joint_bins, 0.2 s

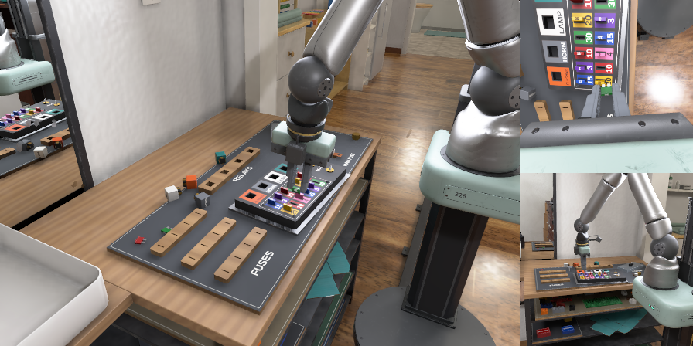R joints 56 25 11 123 -22 34 -29, 306 -321 108, -9 -9 -99, -3 100 -9, 17. Torso joints 482. Base. Camera 948 -71 521, -77 -41 -49, -47 88 0

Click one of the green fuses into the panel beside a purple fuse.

177 114 146 155 157 94 80 0 128 128 128 128
